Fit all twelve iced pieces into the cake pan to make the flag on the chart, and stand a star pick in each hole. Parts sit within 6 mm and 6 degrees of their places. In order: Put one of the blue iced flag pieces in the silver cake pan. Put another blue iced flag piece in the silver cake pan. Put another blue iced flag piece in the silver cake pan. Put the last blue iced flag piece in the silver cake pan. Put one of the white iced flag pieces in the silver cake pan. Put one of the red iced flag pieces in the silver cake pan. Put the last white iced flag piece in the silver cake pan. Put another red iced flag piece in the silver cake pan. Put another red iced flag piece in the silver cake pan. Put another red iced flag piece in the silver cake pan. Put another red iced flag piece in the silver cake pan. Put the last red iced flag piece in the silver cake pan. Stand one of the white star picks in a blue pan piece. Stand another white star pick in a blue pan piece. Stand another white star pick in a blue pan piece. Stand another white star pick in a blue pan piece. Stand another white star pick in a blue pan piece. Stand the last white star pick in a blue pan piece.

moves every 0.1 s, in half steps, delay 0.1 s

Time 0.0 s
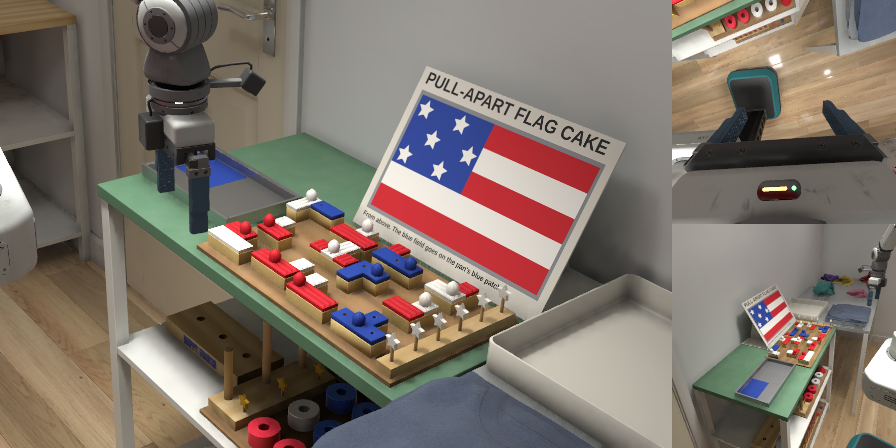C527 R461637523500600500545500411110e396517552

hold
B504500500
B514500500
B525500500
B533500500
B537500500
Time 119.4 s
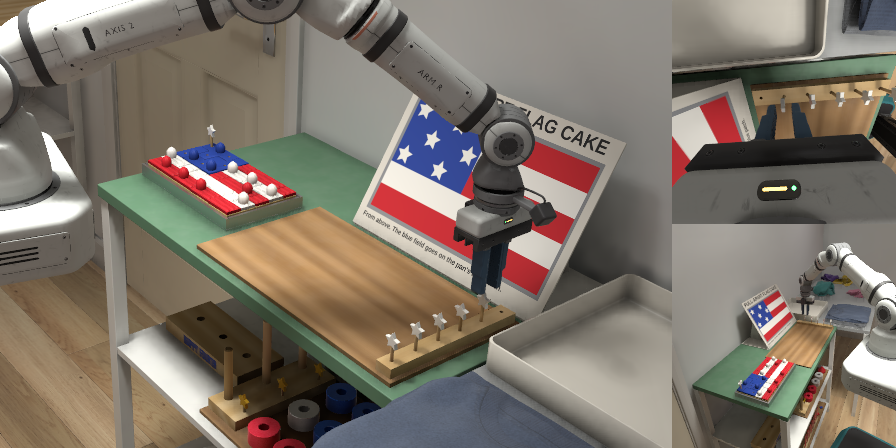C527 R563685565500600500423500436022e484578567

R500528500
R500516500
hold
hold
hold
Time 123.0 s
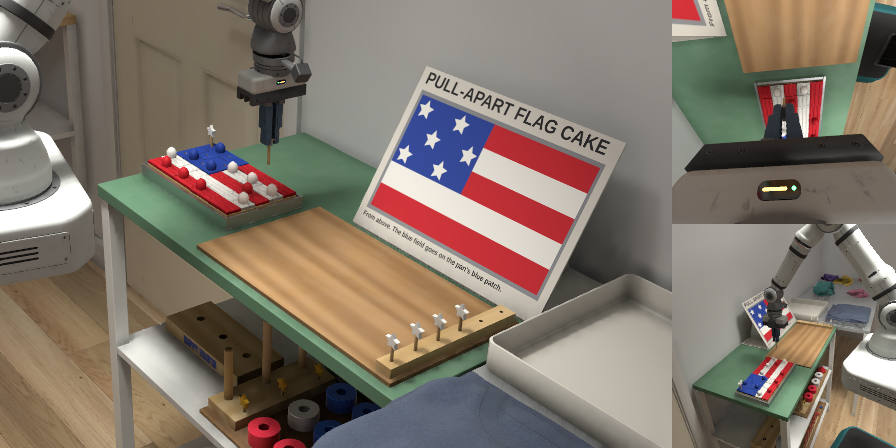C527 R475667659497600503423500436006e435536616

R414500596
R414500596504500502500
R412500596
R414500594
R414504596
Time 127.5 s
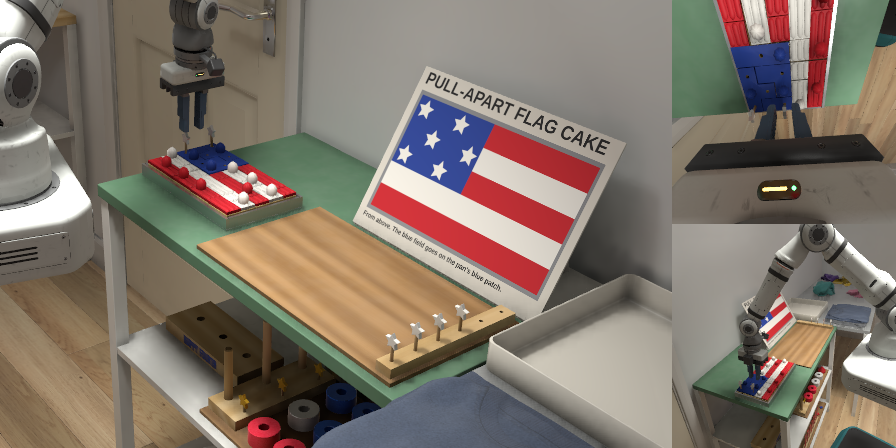C527 R444678692496600506423501436022e422545638

R580498401
R582500399498500498500
R582500399
R580500399
R580500399498500498500
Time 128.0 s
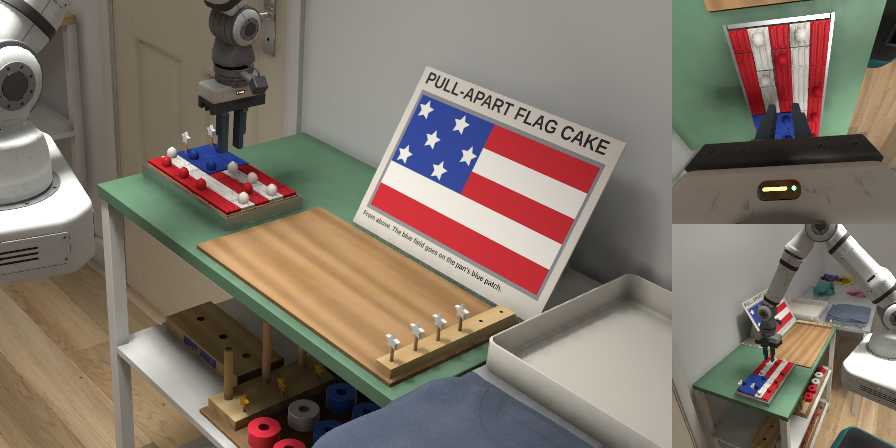C527 R465678666496600505423500436022e435541624

R582498399
R582498399
R582500399498500498500
R582500401
R582500401
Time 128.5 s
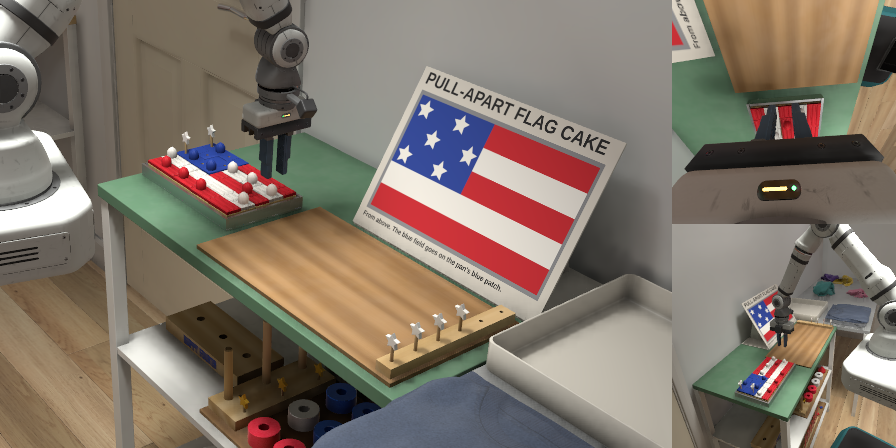C527 R486678640497600504423501436022e447540610

R582500399498500498500
R582500399
R584500400496500498500
R582500399
R582500399
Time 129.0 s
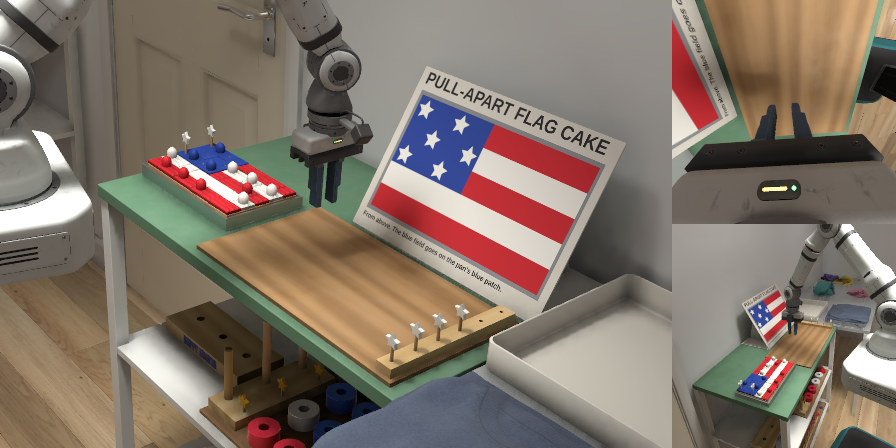C527 R508678614498600503423500436022e458544594

R582500399498500498500
R582500401
R582500401
R582500399498500498500
R582500399
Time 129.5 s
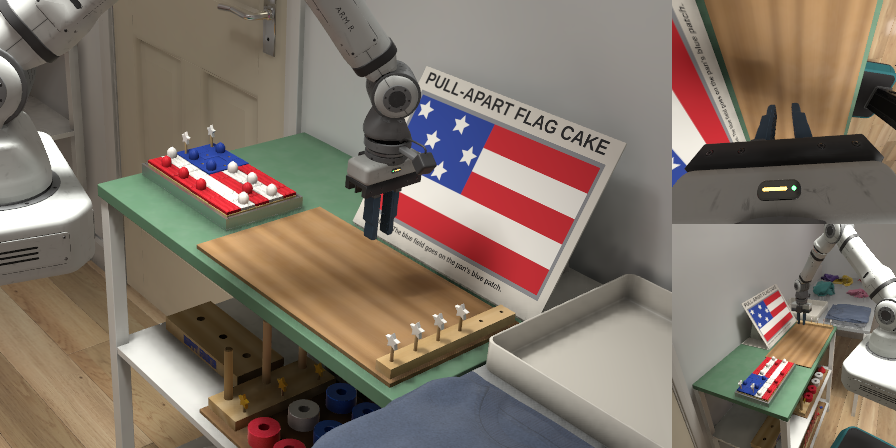C527 R529678588498600502423500436022e468551580

R582500401498500498500
R582500401
R576502405498500498500
R569508413
R552516435498500498500
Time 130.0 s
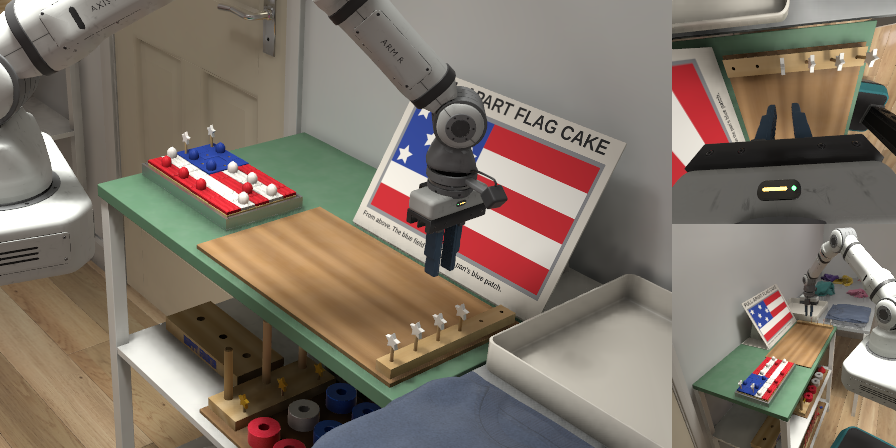C527 R550679563499600501423500436022e476563566

R535522458
R519520479498500498500
hold
hold
hold
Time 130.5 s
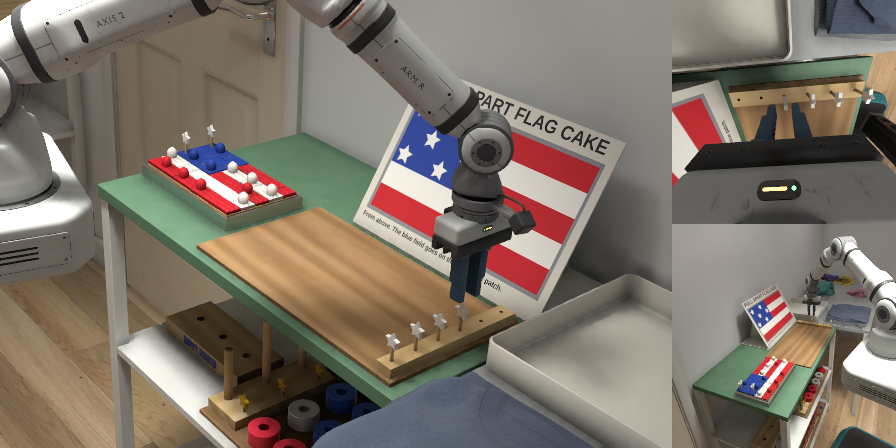C527 R555682557500600500423500436022e479569563

hold
hold
hold
R498500500
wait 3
R500518500
R500534500
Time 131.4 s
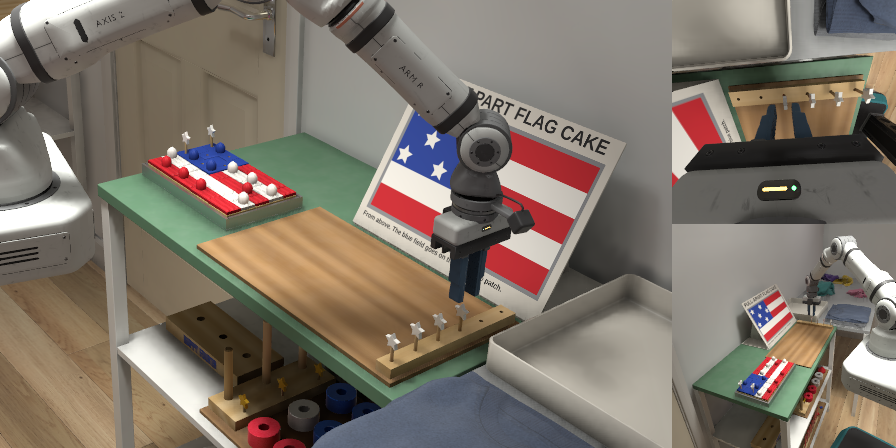C527 R555683557500600500423500436022e480570563

R500540500
R500528500
R500516500
hold
hold
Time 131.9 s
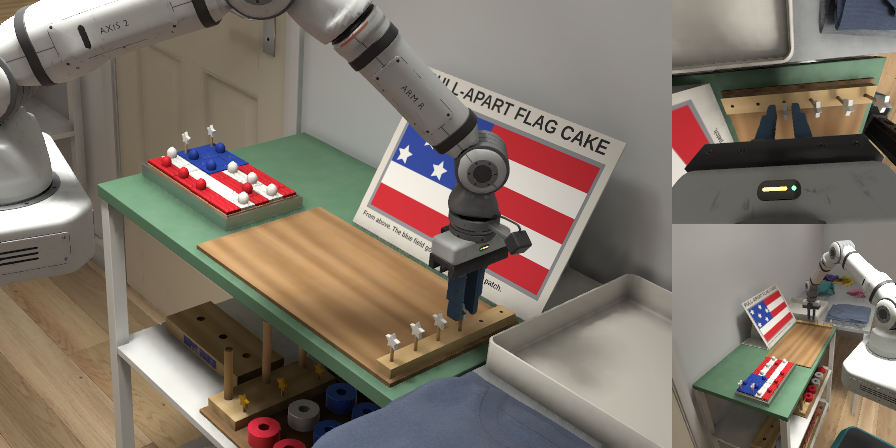C527 R555690558500600500423500436022e482574563

hold
R498498500500500500478
hold
hold
hold
hold
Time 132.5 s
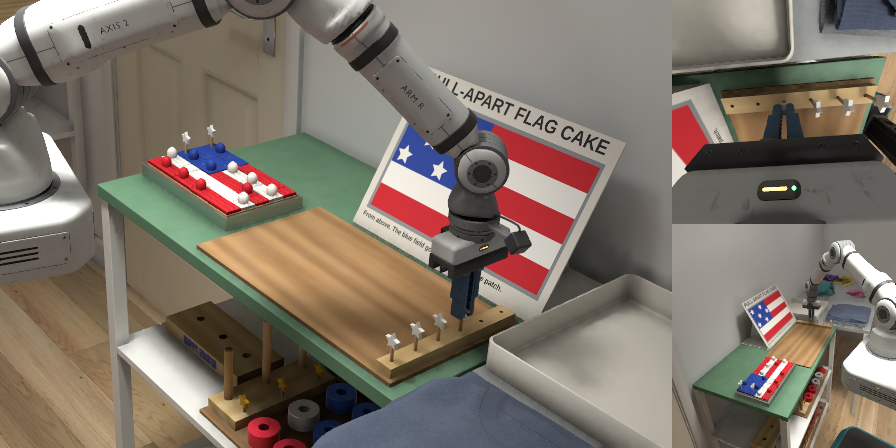C527 R554690558500600500423500436006e481574563

hold
R500494500
R500470500
R498442502
R493418508
R483410523
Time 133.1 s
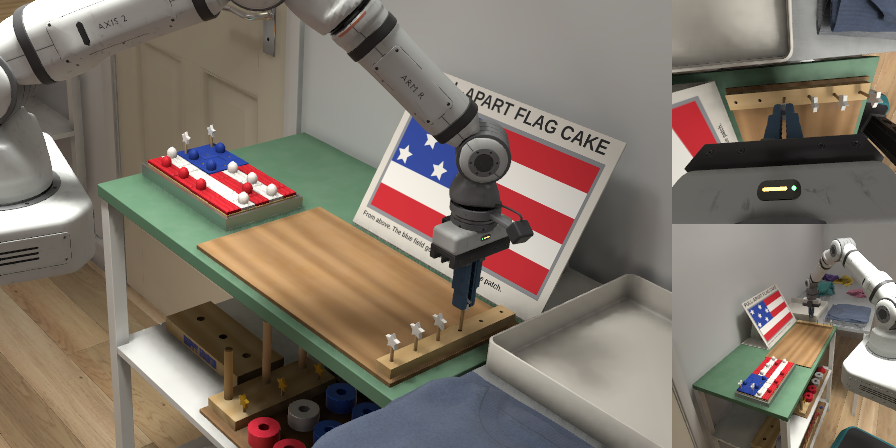C527 R554682558500600500423500436006e478567564

R461422553
R439444582
R424470601500500500500
R421488607
R421498607
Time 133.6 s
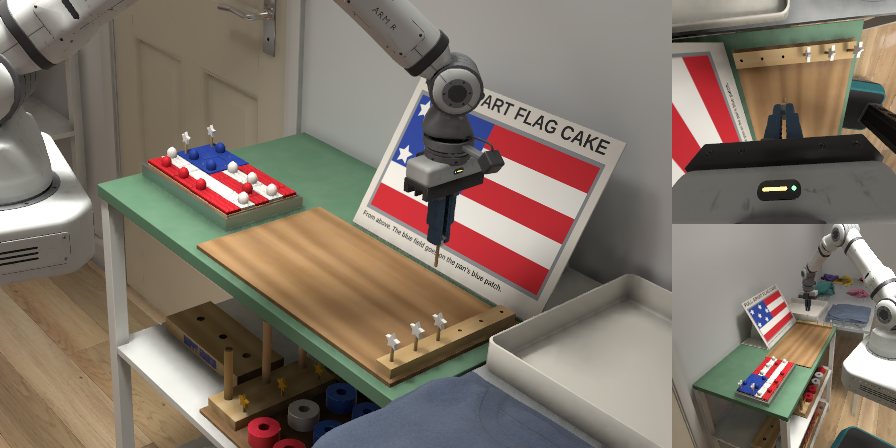C527 R539667579501600500423500436006e467549575

R421500607
R421500607
R421500607
R421500607
R421500607
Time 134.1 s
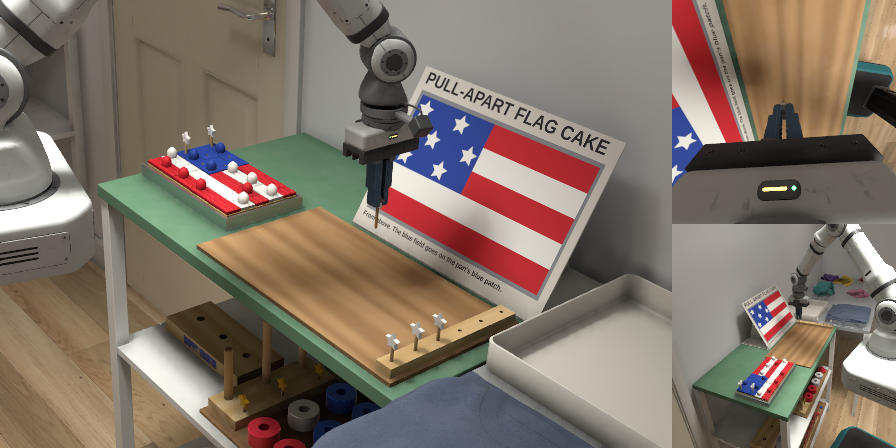C527 R520667604500600500423500436006e456541589

R419498607
R419500605
R421500605
R423500607
R421498609
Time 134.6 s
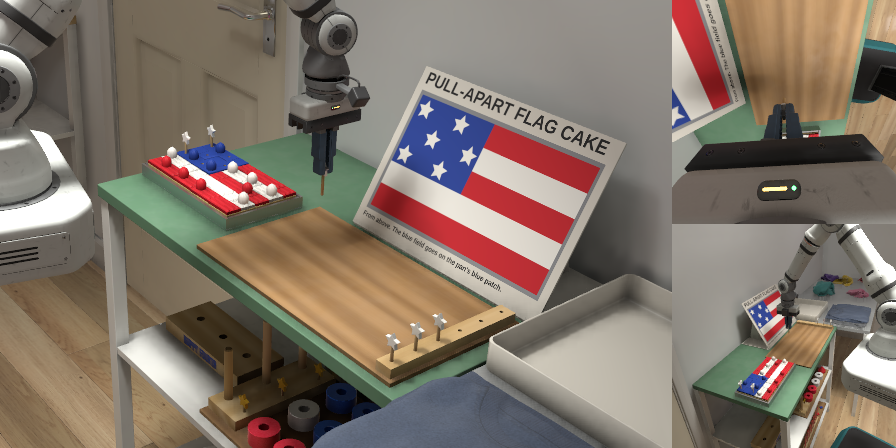C527 R499667631500600500423500436006e445537604

R421500607
R421500607
R421500607
R421498607
R421500607
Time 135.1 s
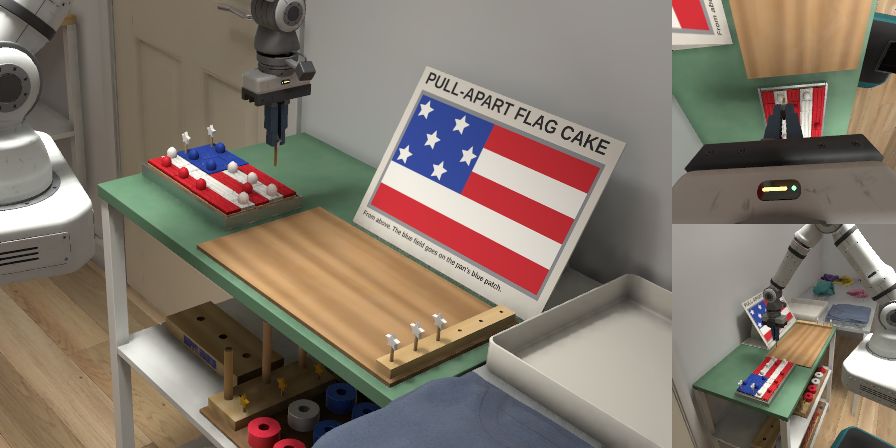C527 R478667659500600500423500436006e434537618

R421500607
R421500609
R421502609
R425508605
R434524590502500502500
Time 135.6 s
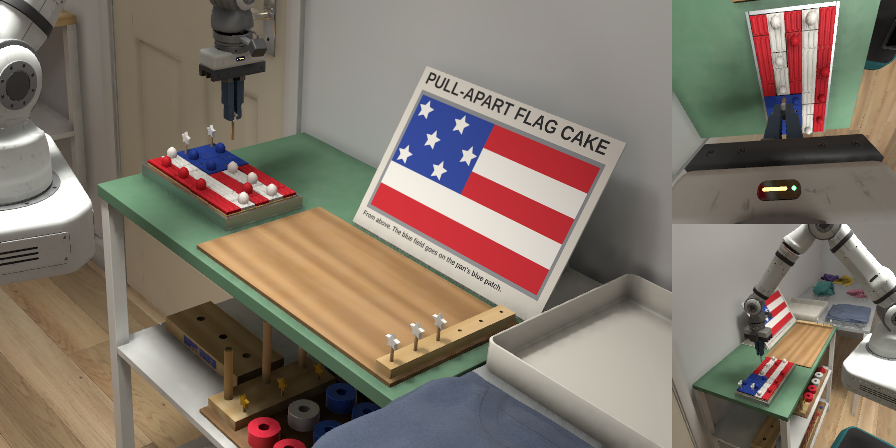C527 R457667687500600500423500436006e424542633

R448540571
R469546544
R485540521
R496524506
R500508500
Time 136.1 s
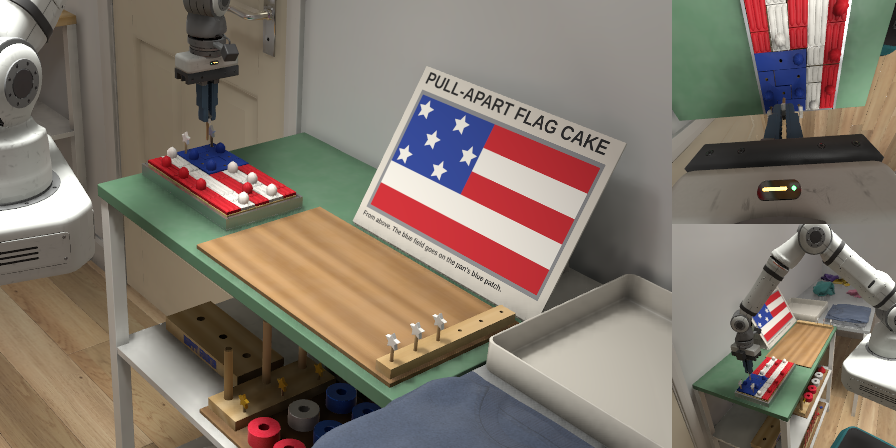C527 R447677700499600500423500436006e422550642

hold
hold
hold
R502516500
R502530500
R502530500
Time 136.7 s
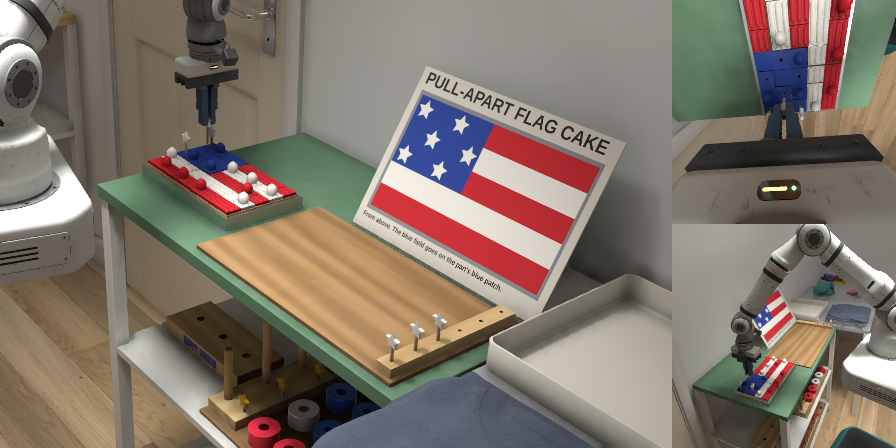C527 R447679700499600501423500436006e423552643

R500520500
R500512500
R500512500
R500514500
R500518498
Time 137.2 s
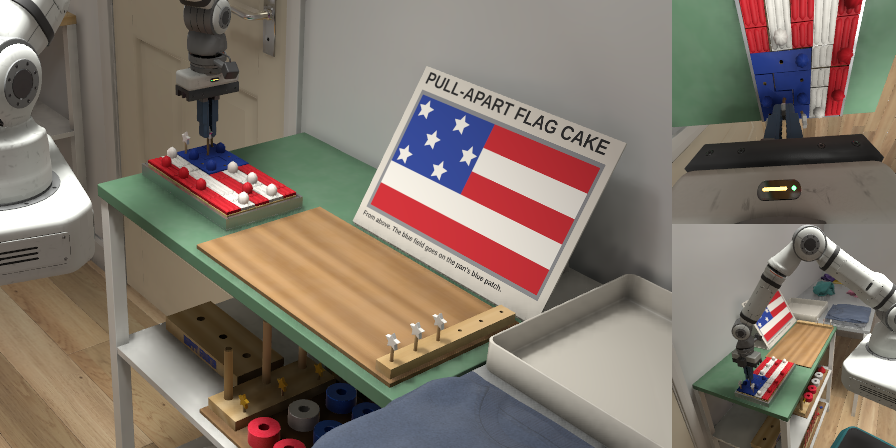C527 R447684700499600501423500436006e424554645

R500518498
R500514498
R500508500
hold
hold
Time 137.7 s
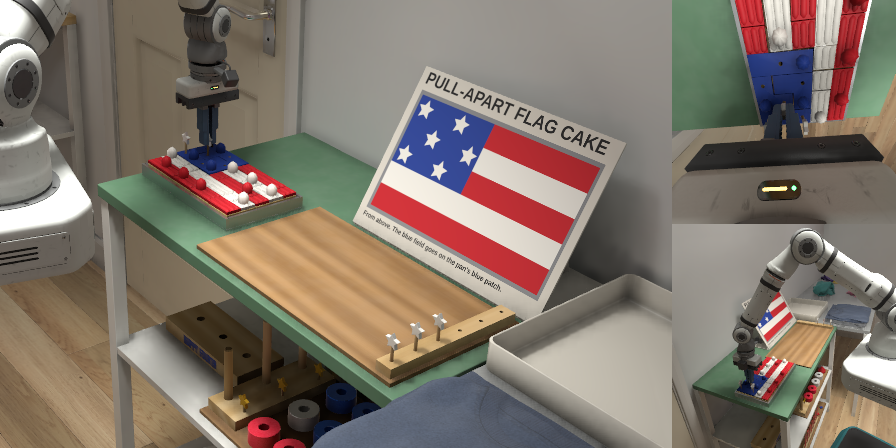C527 R447687700499600501423500436006e424556646

hold
hold
R500504500500500500516
hold
hold
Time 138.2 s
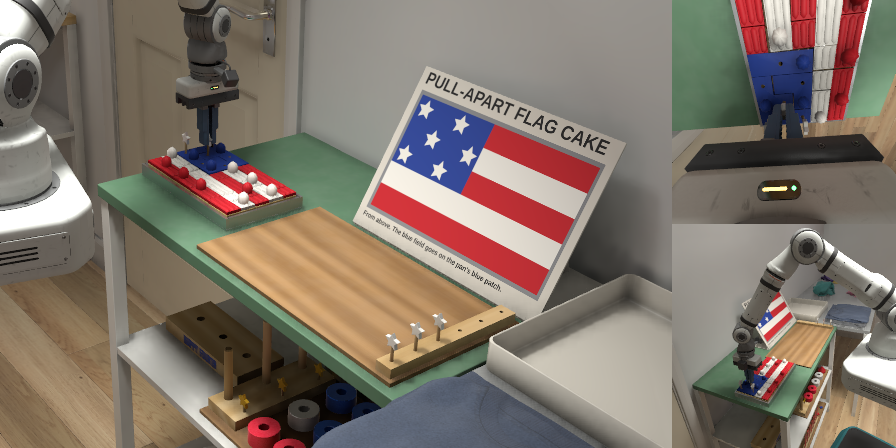C527 R447687700499600501423500436006e424556646

hold
hold
hold
R500488500
R500462500
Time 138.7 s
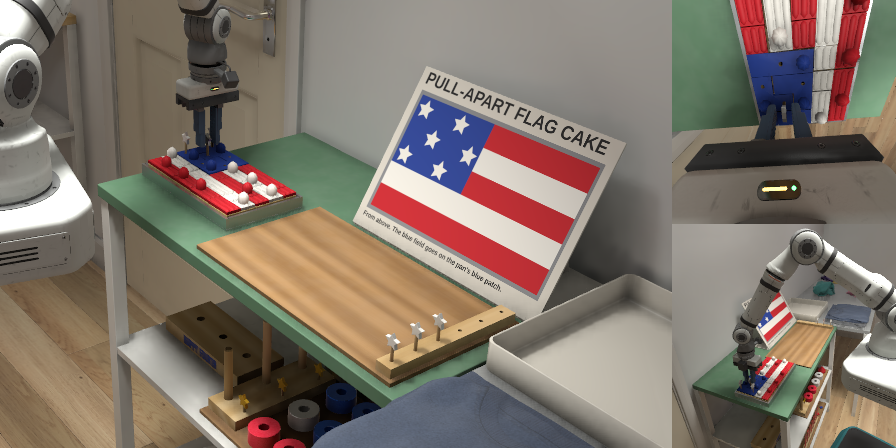C527 R447688700499600501423500436022e424556646

R507446488
R526454460
R546474429
R560488408
R566496398
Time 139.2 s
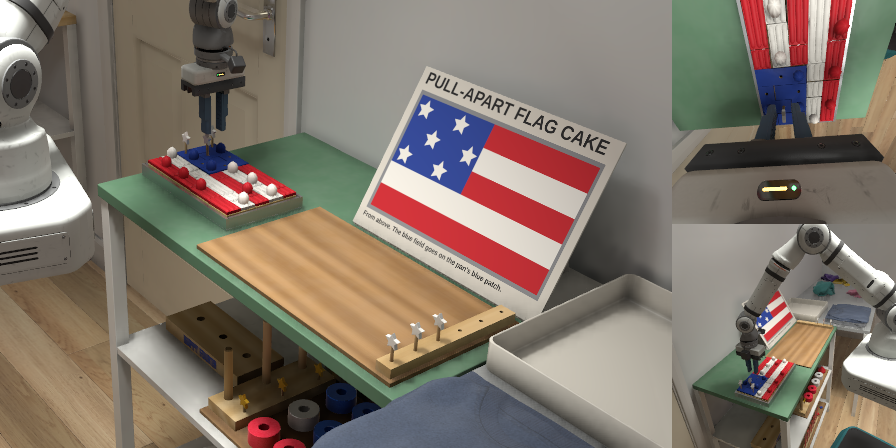C527 R456678687499600501423500436022e427547636

R567498395
R567500393
R567500393
R567500393
R567500395
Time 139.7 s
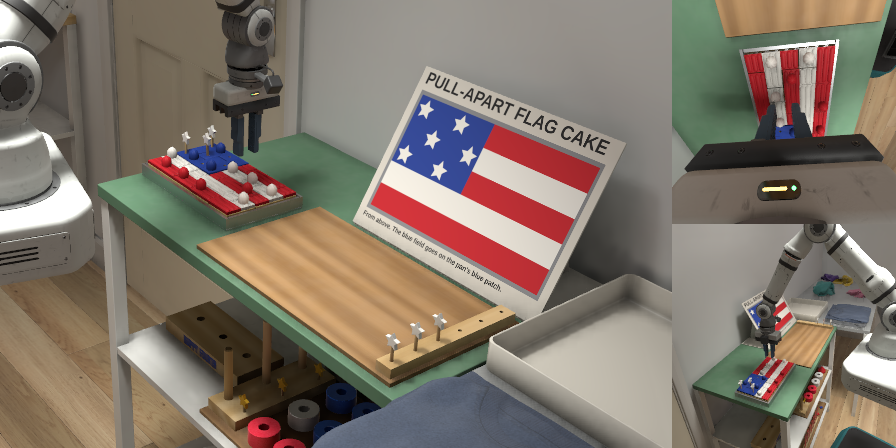C527 R472678663499600501423500436022e438542622

R569500395
R569500395
R567498395
R567500393
R567500393
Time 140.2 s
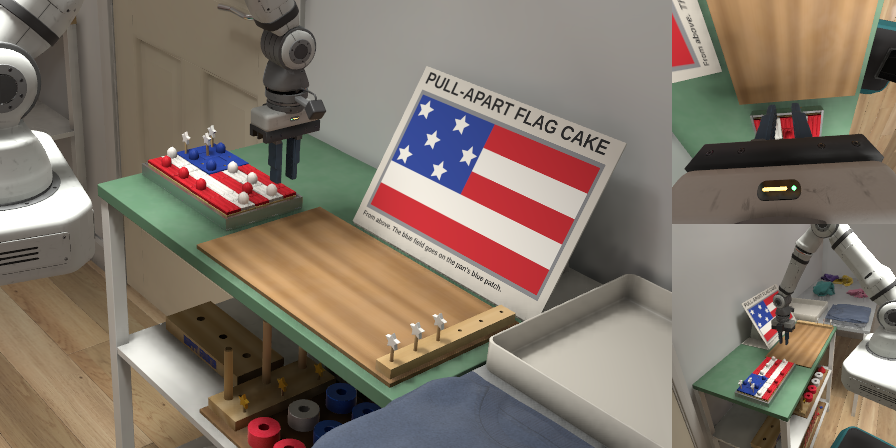C527 R492678633499600501423500436022e449541606

R567500395
R567498395
R569500395
R569500393
R569500395
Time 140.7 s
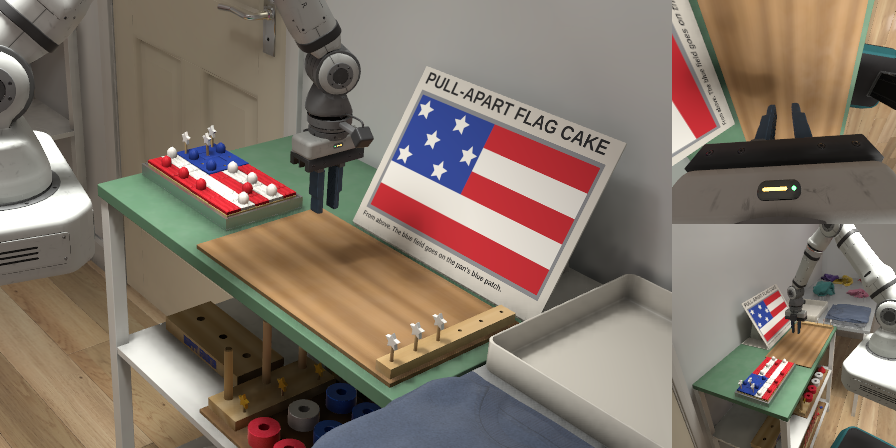C527 R508678608499600501423500436022e459543590

R569500395
R567500395
R567500393
R567500395
R567500395
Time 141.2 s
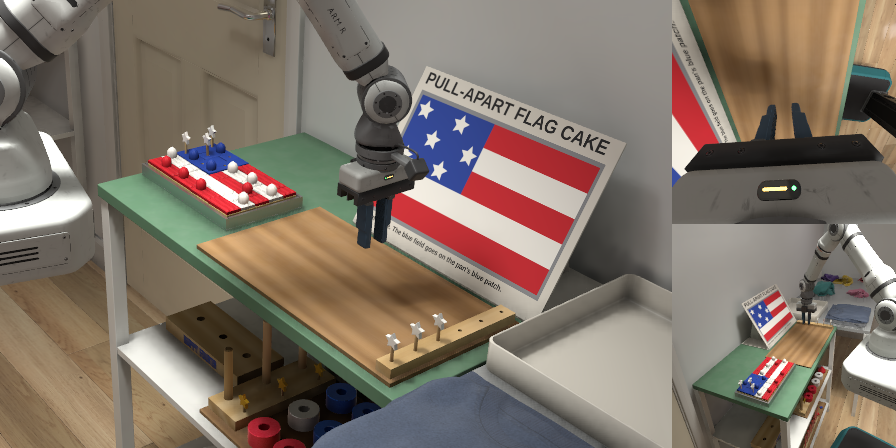C527 R526678581499600501423500436022e467549575

R567500395
R566502398
R560508408
R547514427
R531520452498500498500
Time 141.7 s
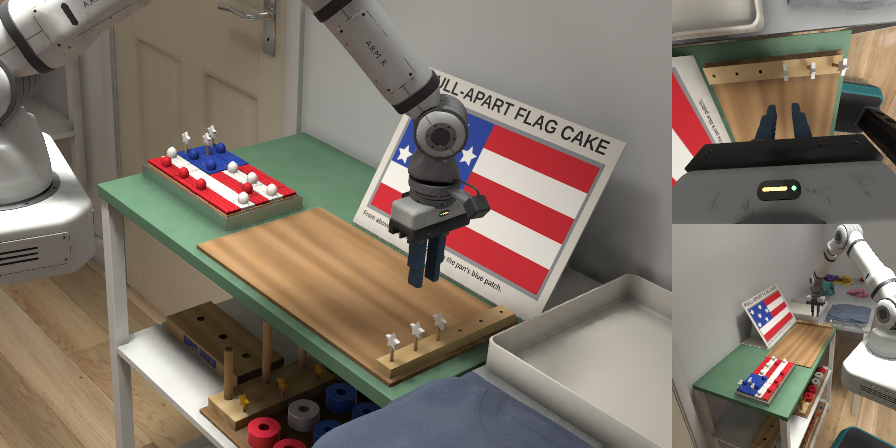C527 R543679555499600501423500436022e474560561

R516520475
R507512490
hold
hold
hold
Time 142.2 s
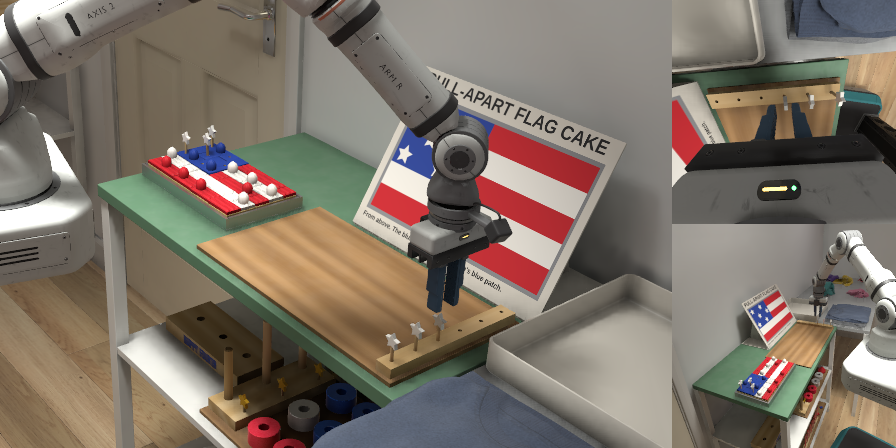C527 R546682550500600500423500436022e476563560

R498518502
R500536502
R500540500
R500528500
R498514500
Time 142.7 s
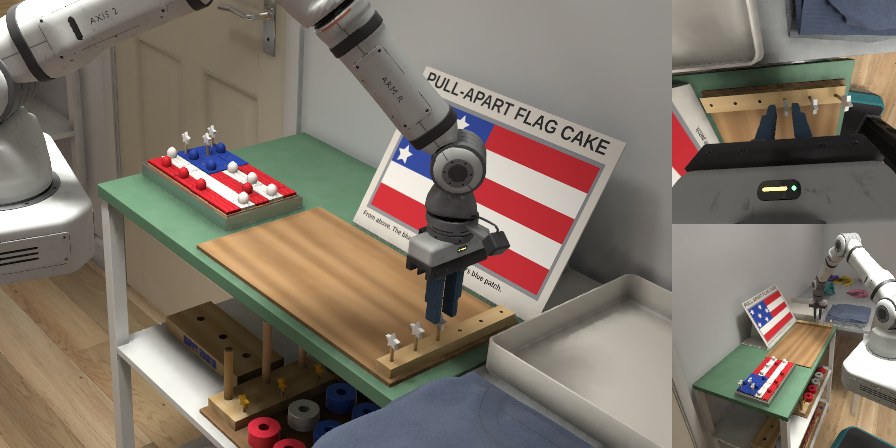C527 R546689551500600500423500436022e478567559

hold
hold
hold
R500500500500500500478
hold
hold
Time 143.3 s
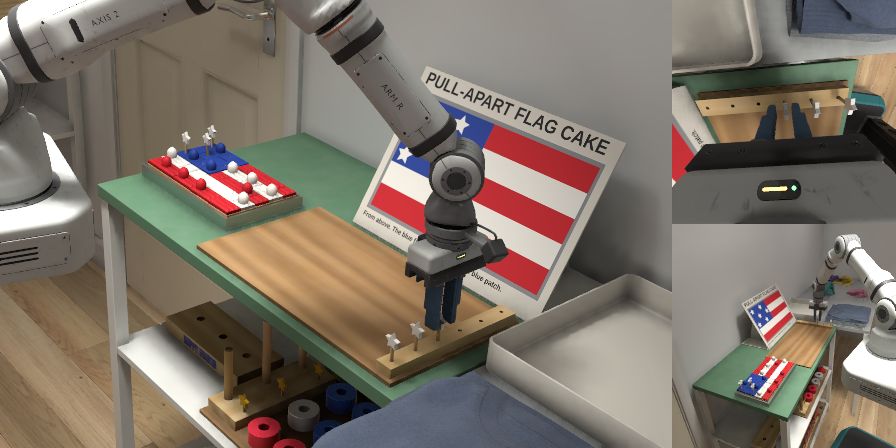C527 R546690551500600500423500436016e478568559

hold
hold
hold
R500494500
R500470500
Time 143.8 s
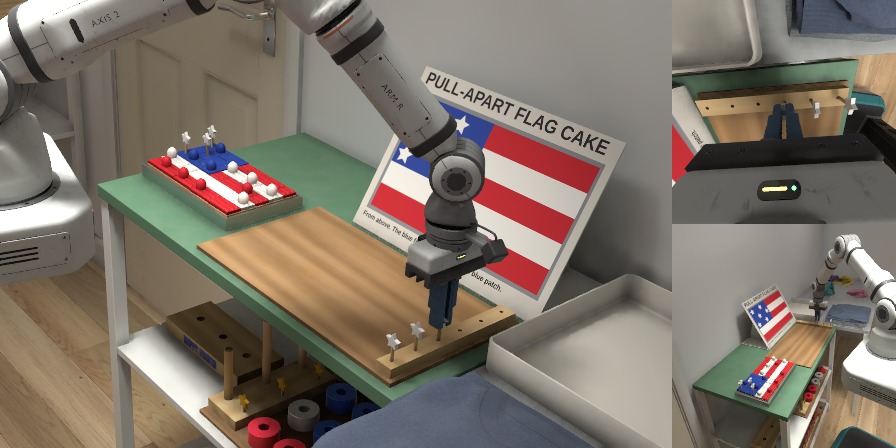C527 R546690551500600500423500436006e478568559

R498442500
R493418508
R485412523
R469422554
R451442583
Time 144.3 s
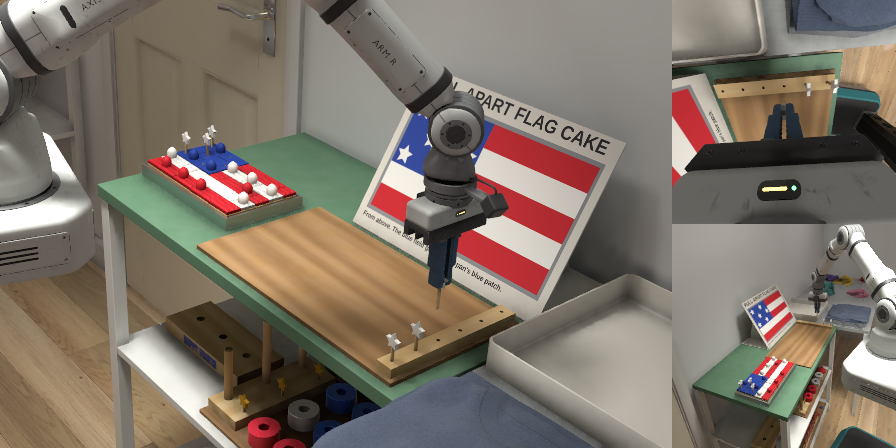C527 R543671556500600500423500436006e470554563

R439468604
R435488610
R435500612500500500500
R435500612
R433500613
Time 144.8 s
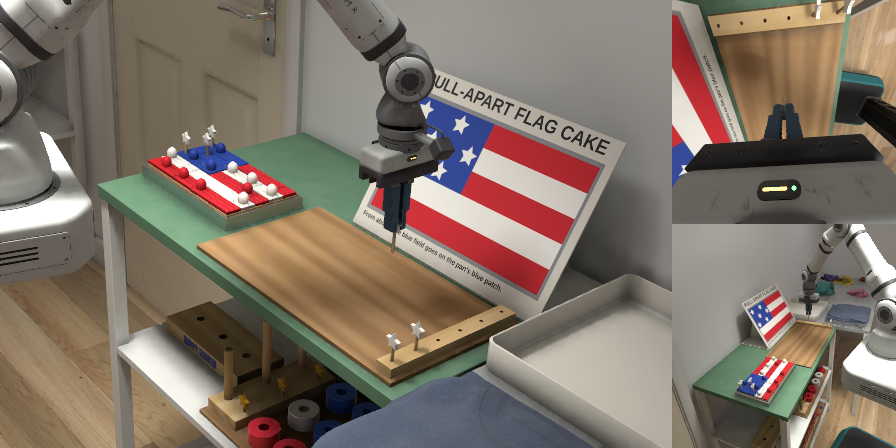C527 R524667587501600499423500436006e460543578

R433500613500500500500
R435500610
R435498612
R435500612
R435500612500500500500
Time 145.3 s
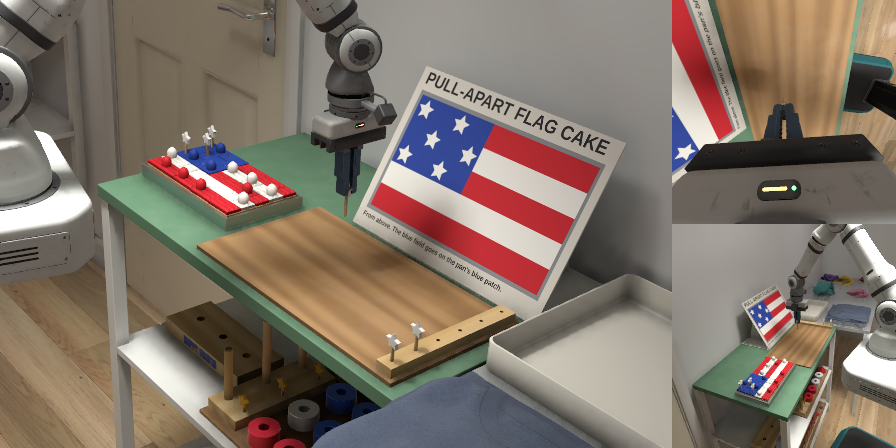C527 R509667613501600499423500436006e451537593

R433500613
R433500613
R435500610500500500500
R435500610
R435498612
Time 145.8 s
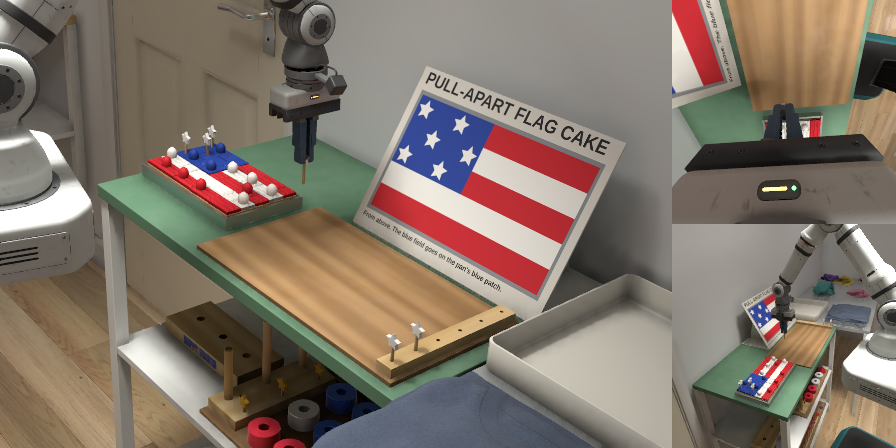C527 R491667642502600498423500436006e442537609

R435498612
R435500612500500500500
R435500612
R435500612
R435500612
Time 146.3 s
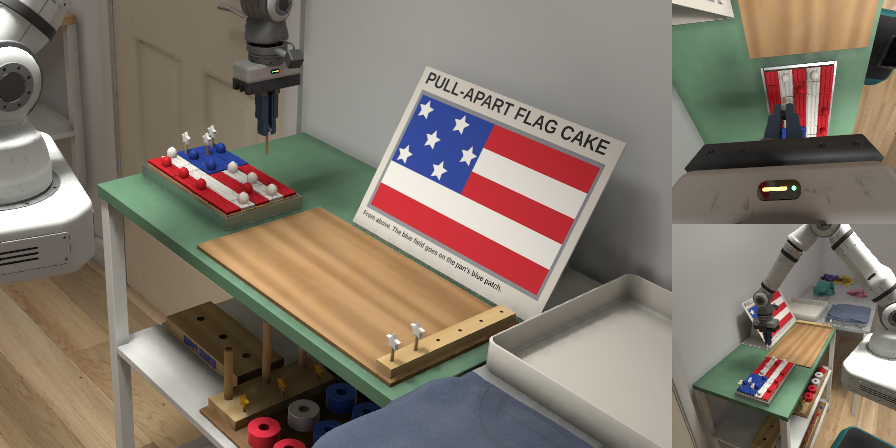C527 R474667671502600497423500436006e433540624

R435504612500500500500
R437508610
R444524594
R457538573502500498500
R475544546
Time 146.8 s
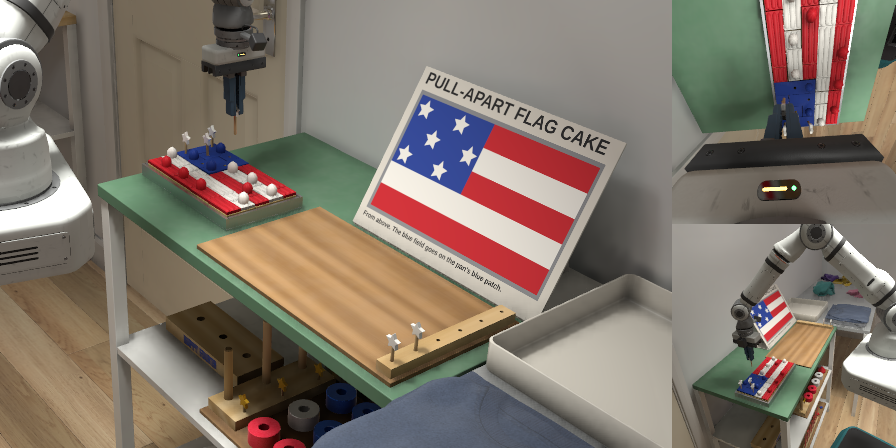C527 R459672696503600497423500436006e426549639

R489538523
R498524506
hold
R500500498
hold
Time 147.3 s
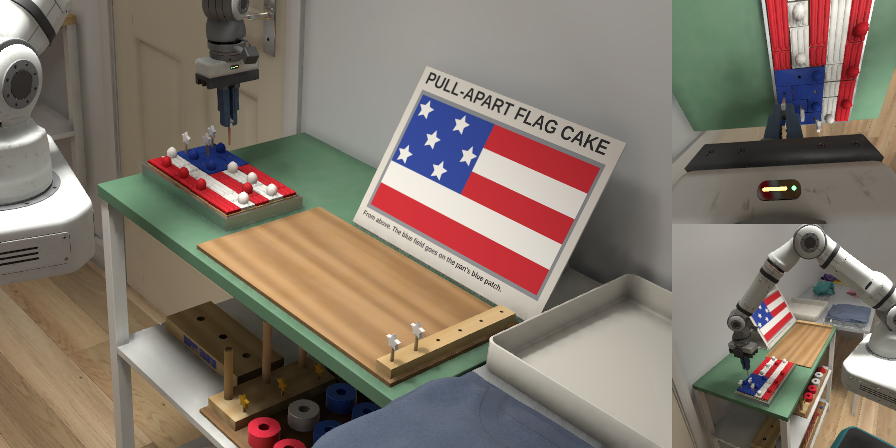C527 R457677699503600497423501436006e426552642

R500502498
R500514500
R500528500
R500528500
R500522500
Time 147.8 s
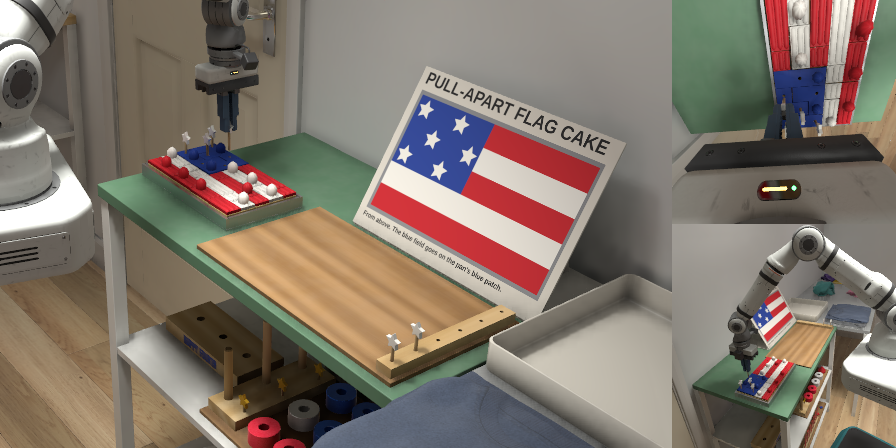C527 R457682699503600497423501436006e427555644

R500512500
R500510500
R500514500
R500518500
R500518500
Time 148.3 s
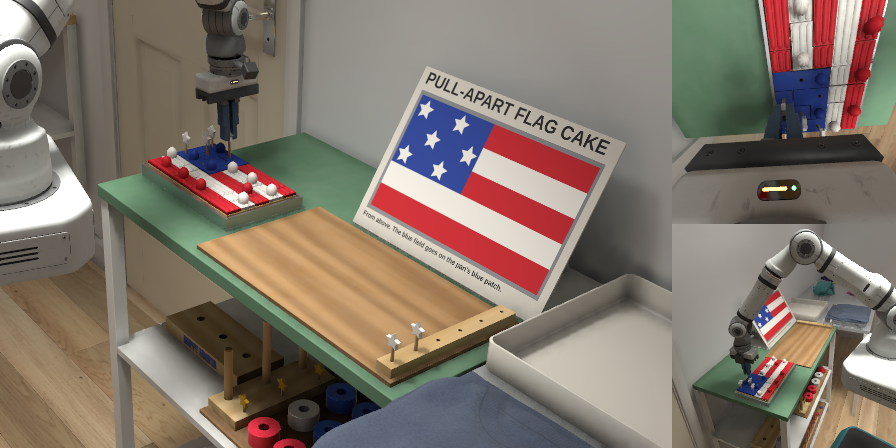C527 R457686699503600497423501436006e428557645

R500514500
R498508500
hold
hold
hold
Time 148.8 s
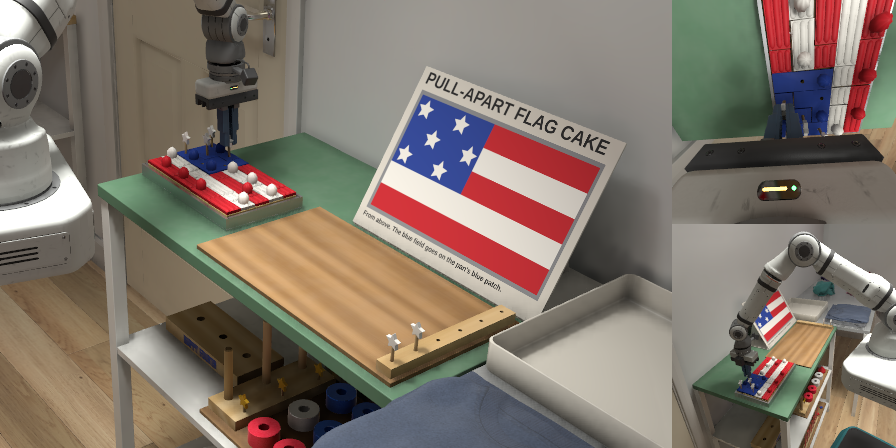C527 R457687699503600497423501436006e428558646

hold
hold
R500502500498500500516
hold
hold
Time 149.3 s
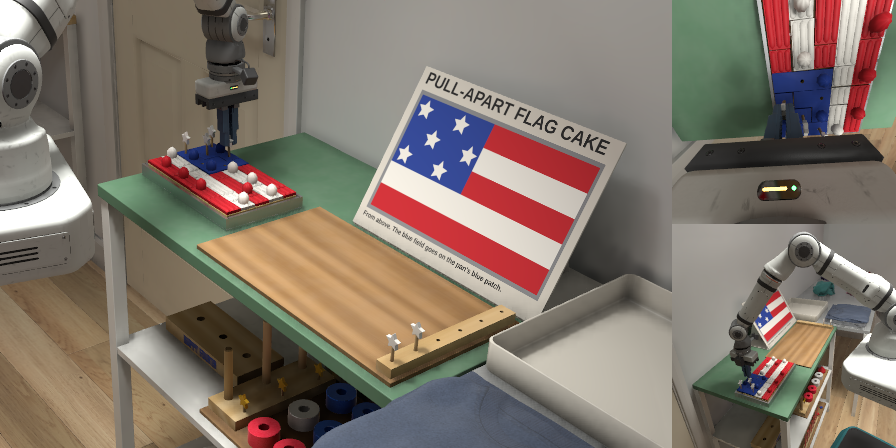C527 R457687699503600497423500436014e428559646

hold
hold
hold
R500486500
R500458500
R507444484
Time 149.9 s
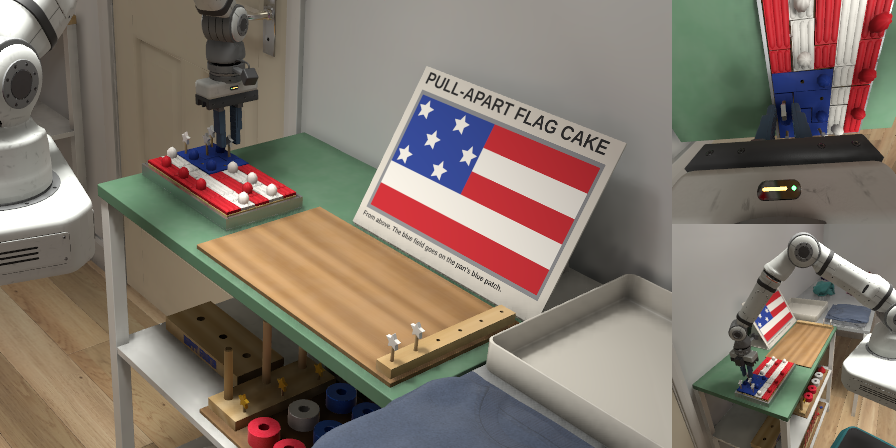C527 R457686700503600497423500436022e427557645

R525456450
R543478415502500502500
R553492394
R557496384
R559500382
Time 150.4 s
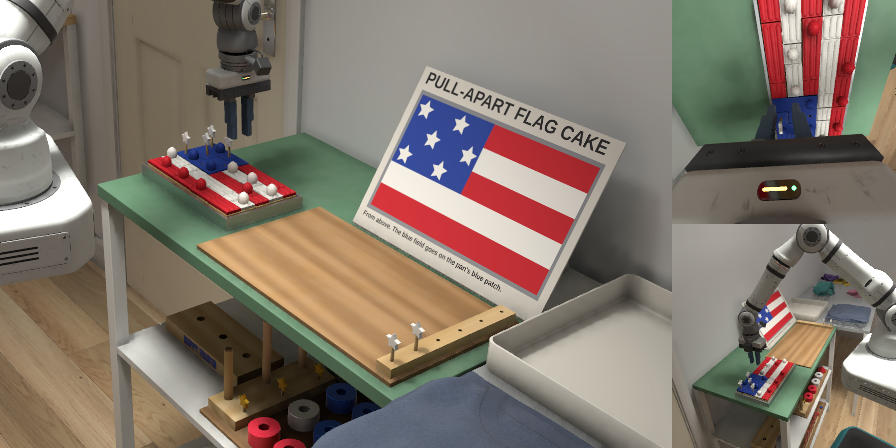C527 R467678682502600498423501436022e433546632

R559500382
R558500380
R558498380500500502500
R561498382
R561500382
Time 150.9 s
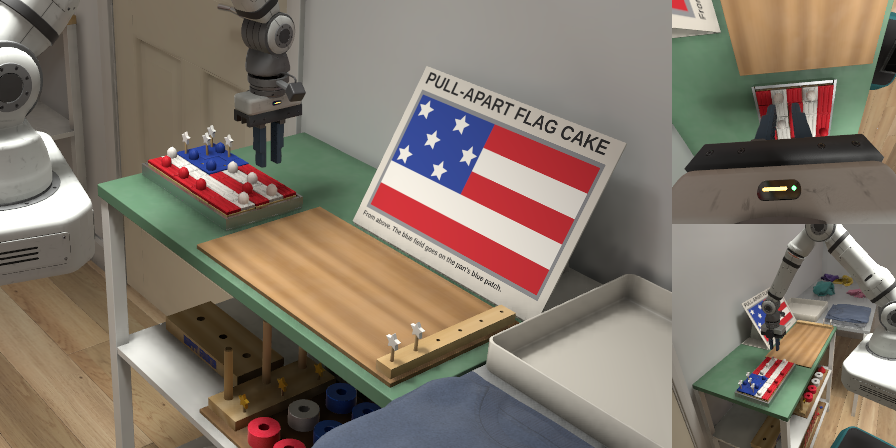C527 R482678651502600499423500436022e444541615

R559500382
R559500382
R558500380
R561500382500500500500
R561498382
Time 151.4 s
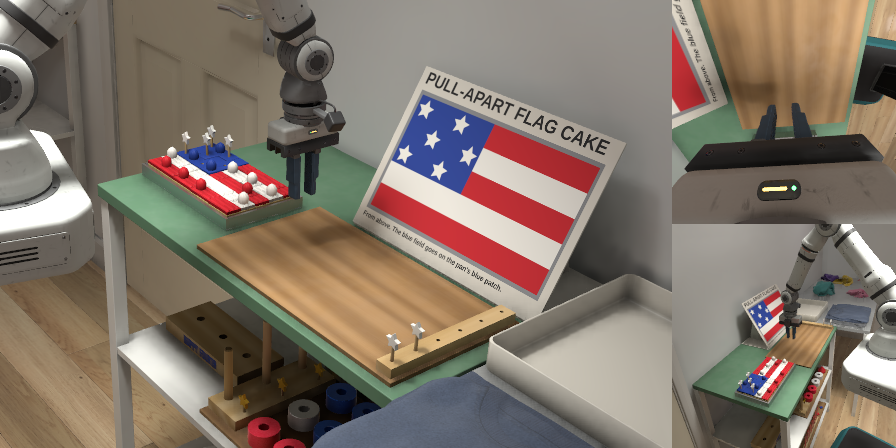C527 R498678620501600499423500436022e453541598

R561500382
R559500382
R561500382500500500500
R561500382
R560500380
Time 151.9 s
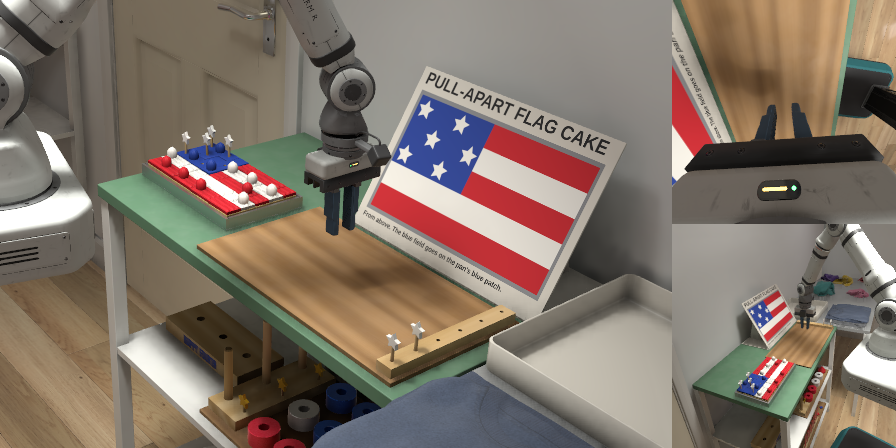C527 R514678589501600500423501436022e461544580

R561500382
R559500382
R561500382500500500500
R557502388
R552508398
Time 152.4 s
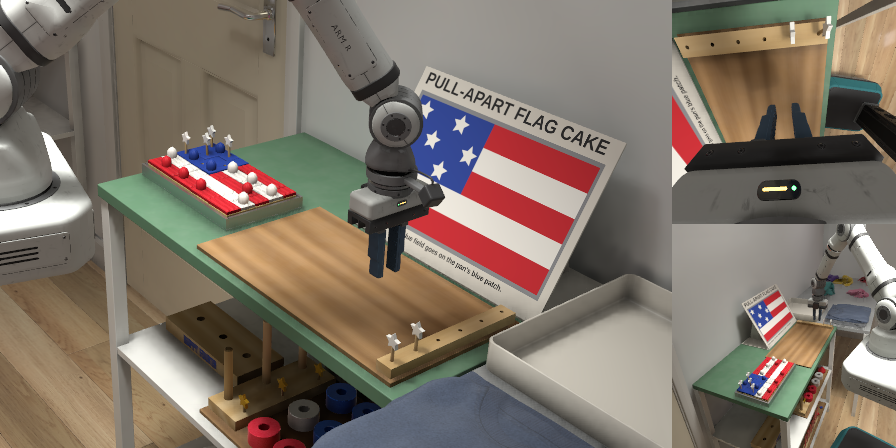C527 R531678556501600500423501436022e468551562

R541514421
R527520448500500500500
R514520473
R505512490
hold
